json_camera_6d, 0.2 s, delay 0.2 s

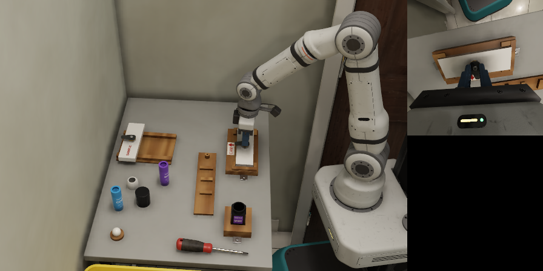R 138 15 1738, -1 73 68, -17 67 -72, 17. Camera 1262, 0 -73 -68
{"arm": {"position": [0.138, 0.015, 1.738], "rotation": [0.986, 0.121, -0.114, -0.165, 0.674, -0.720], "gripper": 0.017}}

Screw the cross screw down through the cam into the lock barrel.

{"arm": {"position": [0.138, 0.015, 1.738], "rotation": [0.852, -0.352, 0.387, 0.523, 0.589, -0.616], "gripper": 0.017}}
